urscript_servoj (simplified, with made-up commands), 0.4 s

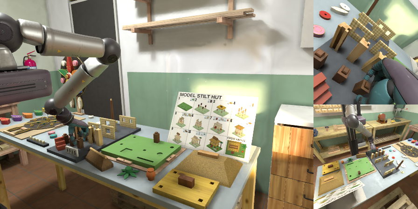R joints 14 99 40 112 21 -72 -47, 400 174 39, 0 0 -100, 100 -2 0, 23, tips 15 20 124, 15 73 125, 7 44 74, -10 40 66, -22 39 59. Torso joints 967. Base. Camera -244 -718 455, 82 53 -23, 54 -84 -4
servoj([0.2486, 1.7342, 0.7058, 1.9488, 0.3676, -1.2579, -0.8182])
rq_move(195)
set_thumb([0.015, 0.020, 0.124])
set_index([0.015, 0.073, 0.125])
set_middle([0.007, 0.044, 0.074])
set_ring([-0.010, 0.040, 0.066])
set_little([-0.022, 0.039, 0.059])
set_torso([0.967])
set_base([0.000, 0.000, 0.0000])

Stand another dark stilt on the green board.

rq_move(216)
set_thumb([0.015, 0.025, 0.124])
set_index([0.015, 0.067, 0.125])
set_little([-0.021, 0.039, 0.059])
set_base([0.000, 0.000, -0.0001])
